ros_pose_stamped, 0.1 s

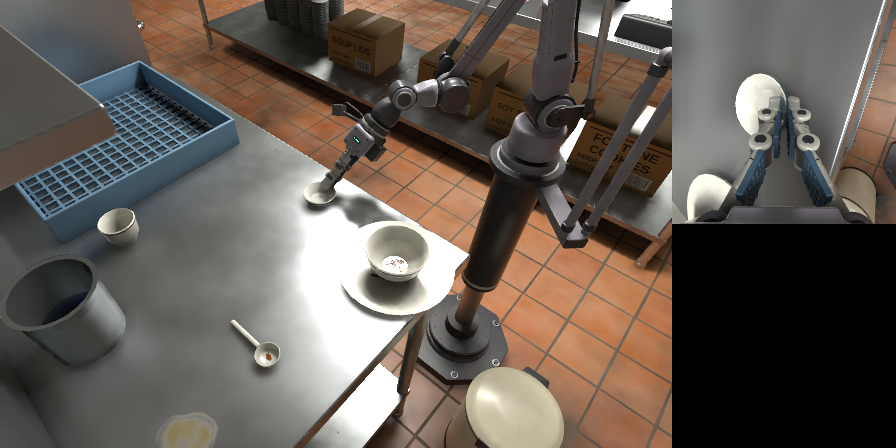R 463 65 27, 62 19 -76, -45 -70 -55, 3. Camera 459 767 655, -1 -67 -74, -100 3 -2
pose: {position: {x: 0.4627, y: 0.0647, z: 0.0274}, orientation: {x: -0.880, y: 0.324, z: -0.276, w: 0.210}}
gripper: {position: 0.0030}

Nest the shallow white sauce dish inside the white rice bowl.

pose: {position: {x: 0.4609, y: 0.0671, z: 0.0384}, orientation: {x: -0.880, y: 0.324, z: -0.276, w: 0.209}}
gripper: {position: 0.0000}
